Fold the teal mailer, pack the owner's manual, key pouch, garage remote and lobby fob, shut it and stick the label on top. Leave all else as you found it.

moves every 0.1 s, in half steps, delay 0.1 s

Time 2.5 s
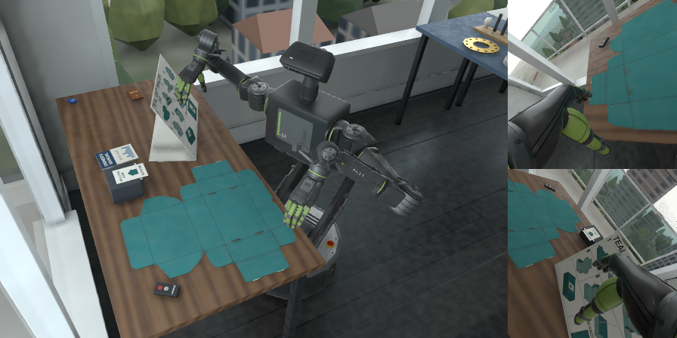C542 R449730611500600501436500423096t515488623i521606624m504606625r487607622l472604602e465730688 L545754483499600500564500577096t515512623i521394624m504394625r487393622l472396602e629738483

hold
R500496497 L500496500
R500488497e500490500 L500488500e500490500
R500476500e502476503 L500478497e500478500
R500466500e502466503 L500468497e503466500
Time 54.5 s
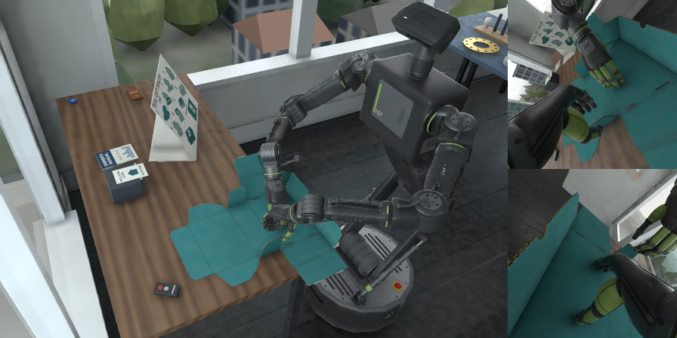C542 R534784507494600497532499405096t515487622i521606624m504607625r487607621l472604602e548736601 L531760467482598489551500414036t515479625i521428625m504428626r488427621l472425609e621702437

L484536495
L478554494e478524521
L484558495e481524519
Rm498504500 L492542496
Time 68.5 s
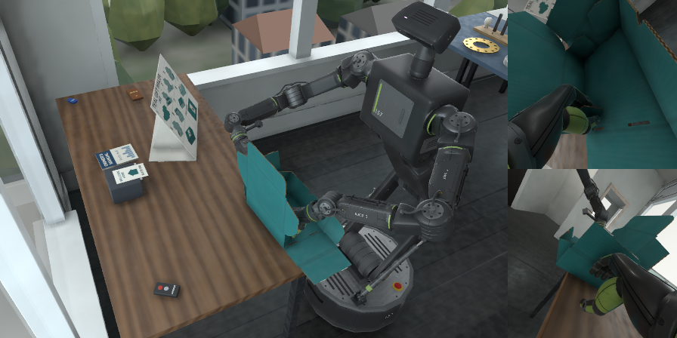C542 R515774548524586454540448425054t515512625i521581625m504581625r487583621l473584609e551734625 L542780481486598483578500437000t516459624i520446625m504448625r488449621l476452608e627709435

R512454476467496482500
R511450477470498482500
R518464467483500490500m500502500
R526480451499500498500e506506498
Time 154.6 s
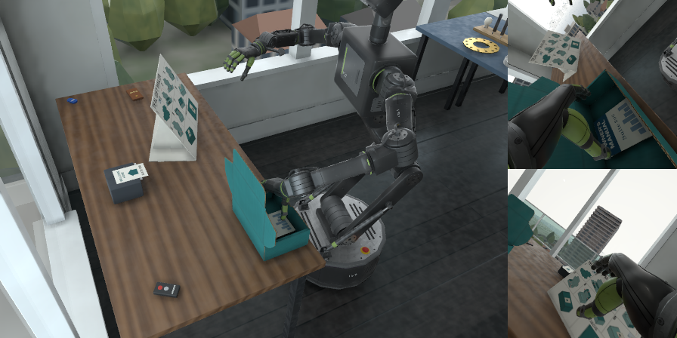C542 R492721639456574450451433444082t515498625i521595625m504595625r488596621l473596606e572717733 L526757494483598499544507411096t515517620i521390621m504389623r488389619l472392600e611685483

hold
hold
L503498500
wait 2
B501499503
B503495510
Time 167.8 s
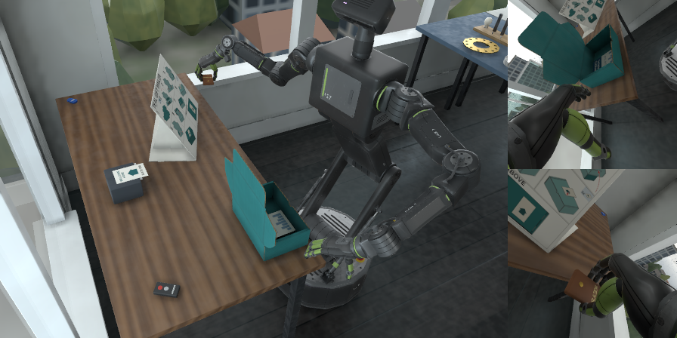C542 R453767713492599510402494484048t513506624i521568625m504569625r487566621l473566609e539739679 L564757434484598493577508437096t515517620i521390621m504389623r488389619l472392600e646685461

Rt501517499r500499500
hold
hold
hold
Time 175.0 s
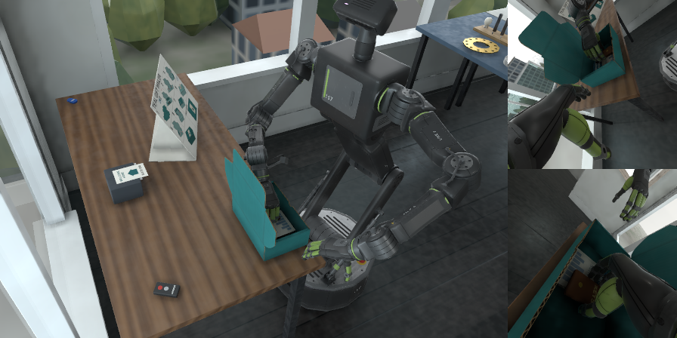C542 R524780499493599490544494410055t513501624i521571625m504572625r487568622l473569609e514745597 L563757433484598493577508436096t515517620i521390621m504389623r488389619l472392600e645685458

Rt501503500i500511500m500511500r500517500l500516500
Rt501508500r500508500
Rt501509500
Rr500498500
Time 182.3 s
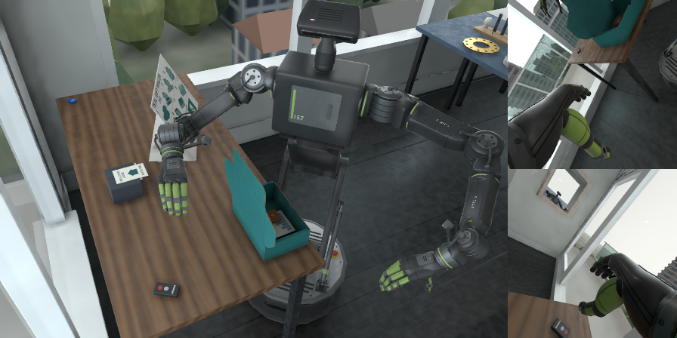C542 R458718447509586450514449415065t515507624i521587625m504587625r487588622l473589609e446730554 L616757417491598485599507489096t515517620i521390621m504389623r488389619l472392600e671686484

R448516436522516506500
R463546453522516506500
R479576471522518506500
R488596484522518506500
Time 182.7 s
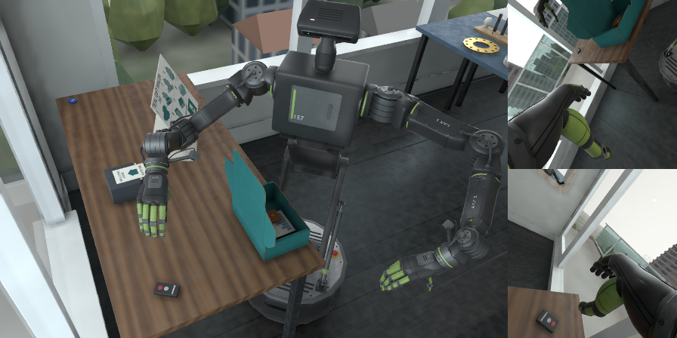C542 R447723434500593464505464407065t515507624i521587625m504587625r487588622l473589609e448722539 L616757417491598485599507489096t515517620i521390621m504389623r488389619l472392600e671685484

R493600488521516505500
R493600488522516503500
R493598488524516505500
R493598488522516506500
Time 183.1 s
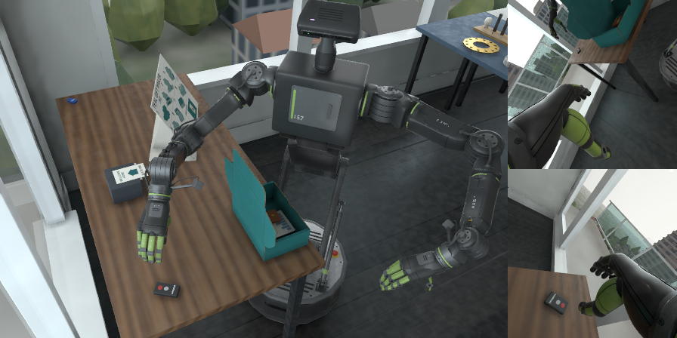C542 R445745431493598481494481402065t515507624i521587625m504587625r487588622l473589609e453726534 L616756418491598485599508489096t515517620i521390621m504389623r488389619l472392600e671685484

R495592489519516506500
R496556495512510503500
hold
R498498504
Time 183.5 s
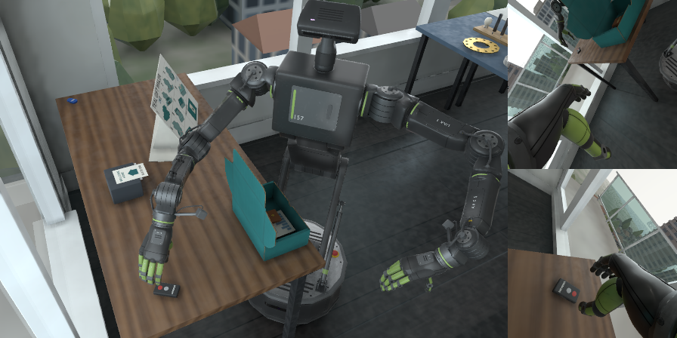C542 R444763429489599496484494401065t515507624i521587625m504587625r487588622l473589609e459728529 L616757417491598485599508489096t515517620i521390621m504389623r488389619l472392600e671685484

R498498504
R500506503
R511538505
R522570506500498500500
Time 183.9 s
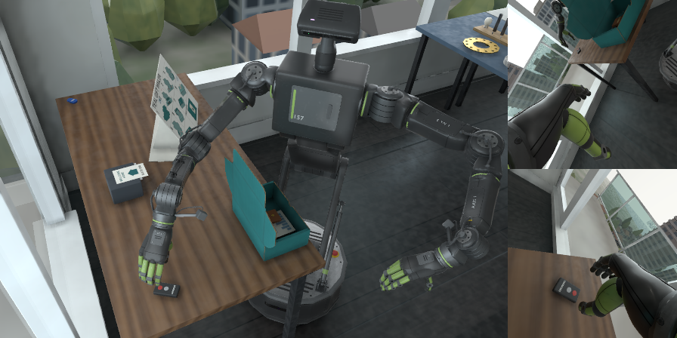C542 R443763429489599496484494401065t515507624i521587625m504587625r487588622l473589609e459728529 L616756418491598485599508489096t515517620i521390621m504389623r488389619l472392600e671685484

R522578506
R516566505497498500500
R508552504
R502540503
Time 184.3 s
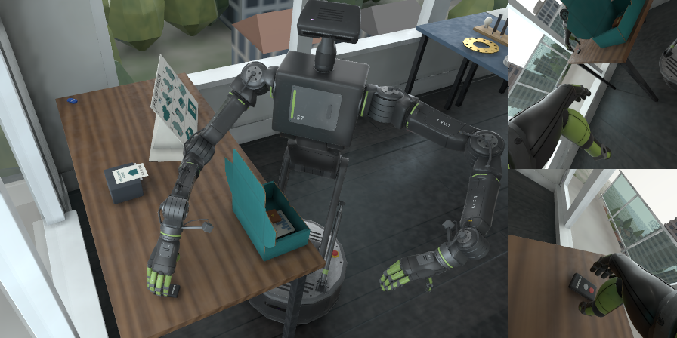C542 R448779430489599496485494401065t515507624i521587625m504587625r487588622l473589609e462734531 L616757417491598485599508489096t515517620i521390621m504389623r488389619l472392600e671685484

R501522504
R500506503
hold
Rt501507500i500494500m500494500r500494500l500496500
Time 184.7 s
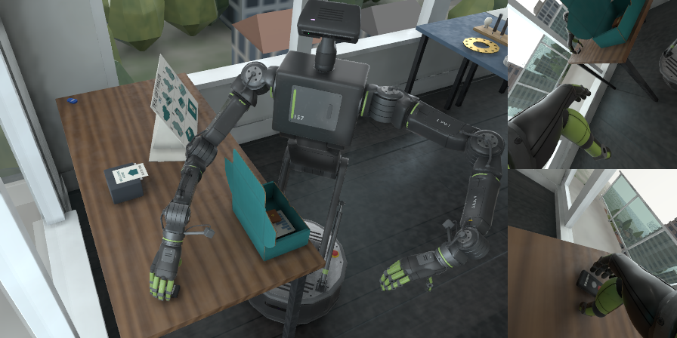C542 R448783430489599495485493401066t514507624i521587625m504587625r487588622l473589609e464735531 L616756418491598485599508489096t515517620i521390621m504389623r488389619l472392600e671685484

Rt501513500i500488500m500488500r500488500l500490500
R498504504500500500500i500488500m500488500r500488500
Rt501513500i500488500m500488500r500488500
Rt501511500i500488500m500488500r500488500l499493499
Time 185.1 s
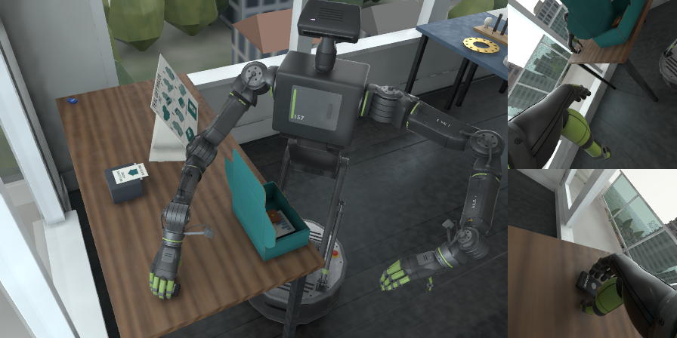C542 R448784430489599496485494401049t514513624i521577625m504577625r487578622l473579610e464735531 L616756418491598485599508489096t515517620i521390621m504389623r488389619l472392600e671685484

Rt501510500i500488500m500488500r500487500l499490500
Rt501503500i500491500r500492500l500489500
Rt501506499i500499499m500501499r500498500l500494500
Rt502513497i500498498m500501498r500501500
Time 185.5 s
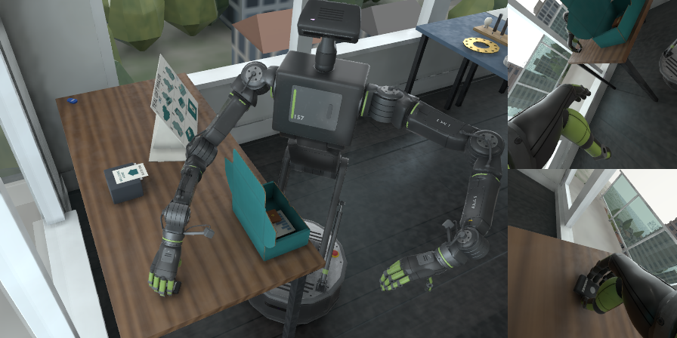C542 R448783430489599495486494401036t514516625i521567626m504567626r487564622l472570609e464735531 L616757417491598485599508489096t515517620i521390621m504389623r488389619l472392600e671686484

Rt502519496i499496497m500500498r500502500
R500500503t502517497m500498499
R500488503t501516498i499490498m500494499r501497500l500497500
R500472503i500489498r501496499
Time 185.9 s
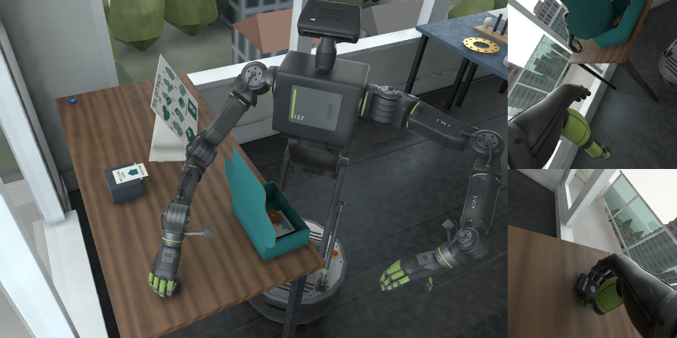C542 R448784430489599495486494401036t515519624i521570625m504570625r487566622l473567609e464735531 L616757418491598485599508489096t515517620i521390621m504389623r488389619l472392600e671686484

R498454504m500493498
R500442503t500516497r500497499
R500434503
R500434503
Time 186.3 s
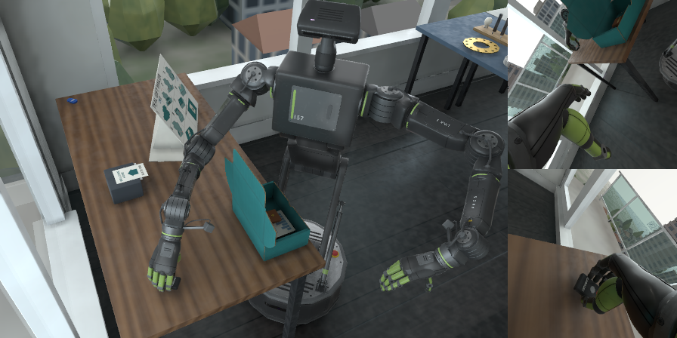C542 R448776430489599495485494401035t515518625i521569625m504569625r488564622l473564609e462734531 L616757417491598485599508489096t515517620i521390621m504389623r488389619l472392600e671685484

R500458503
R500484503
hold
hold
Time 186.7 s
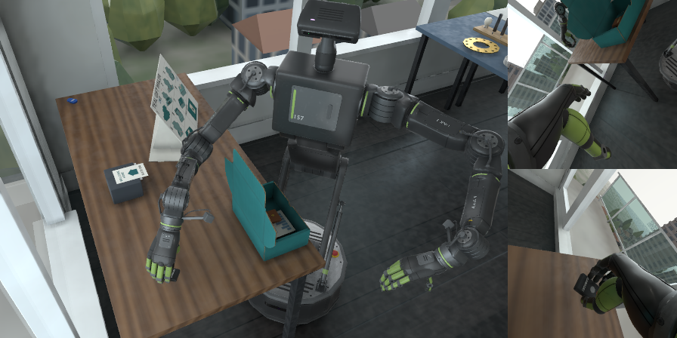C542 R448767430489599495485494401035t515518625i521569625m504569625r488564622l473564609e460731531 L616757417491598485599508489096t515517620i521390621m504389623r488389619l472392600e671685484

B498500496
B492501484
B484501468
Rt499517496i500491498r500499500 B476502452
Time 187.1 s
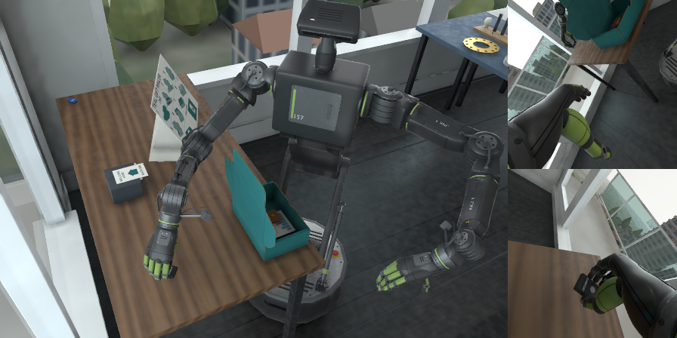C542 R445768435489599496482494402035t515518625i521569625m504569625r488564622l473564609e460731534 L612757417490599486599508486096t515517620i521390621m504389623r488389619l472392600e670685483

B470503440
B466504433
B465504432
B467503435
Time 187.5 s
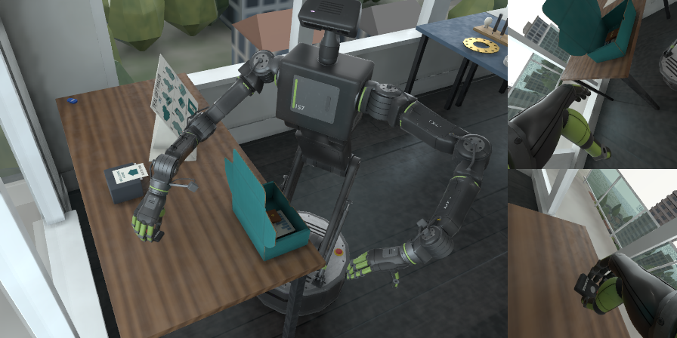C542 R429767472488599498465493407035t514519624i521569625m504569625r487564622l473564609e461731563 L591756424488598487595508469096t515517620i521390621m504389623r488389619l472392600e660685478

B472503443
B478502455
B485501470
hold
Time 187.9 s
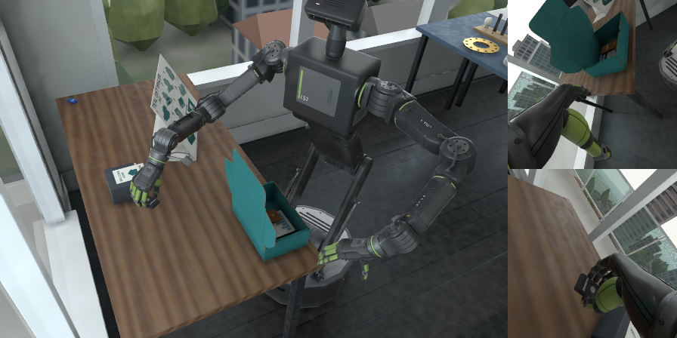C542 R421767504488599499451493413035t514519624i521569625m504569625r487564622l473564609e468731591 L573756432486598489589507454096t515517620i521390621m504389623r488389619l472392600e648686474

hold
hold
hold
hold
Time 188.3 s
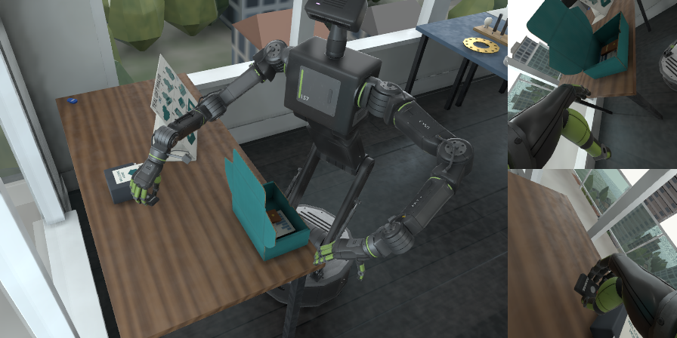C542 R420768505488599500450494414035t514519624i521569625m504569625r487564622l473564609e469731595 L571757432486599490588507453096t515517620i521390621m504389623r488389619l472392600e647686473

hold
hold
hold
hold
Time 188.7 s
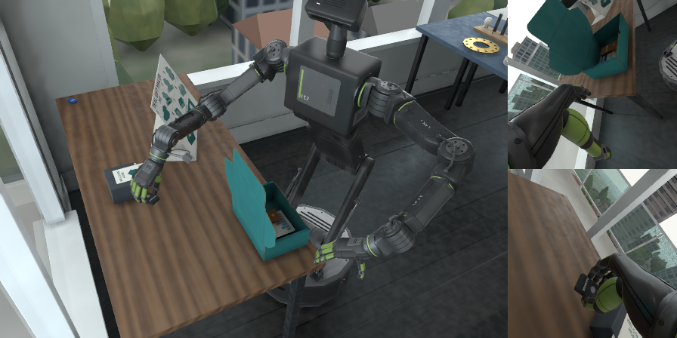C542 R421767506488599500450494414035t514519624i521569625m504569625r487564622l473564609e469731595 L572756432486598489588508454096t515517620i521390621m504389623r488389619l472392600e647685474

hold
R534482527500492500500
R568466552500484500500
R582460564500482500500t499516497r500498499
